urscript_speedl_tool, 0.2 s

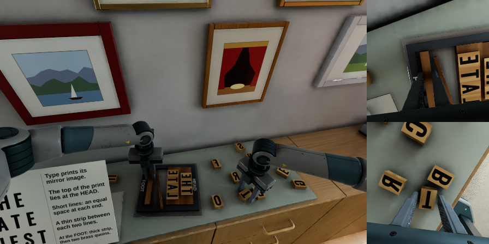R 264 681 377, 0 100 0, 52 0 -86, 48. L -145 666 449, 0 100 0, 100 0 3, 19. Base. Camera 718, 0 62 78, 100 0 0

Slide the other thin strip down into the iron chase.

speedl(in_tool([0.000, 0.000, 0.000, 0.00, 0.00, 0.00]), a=5) # right
rq_move(159) # right
speedl(in_tool([0.000, -0.002, 0.024, 0.00, 0.00, 0.00]), a=5) # left
rq_move(234) # left
set_base([0.000, 0.000, 0.00])
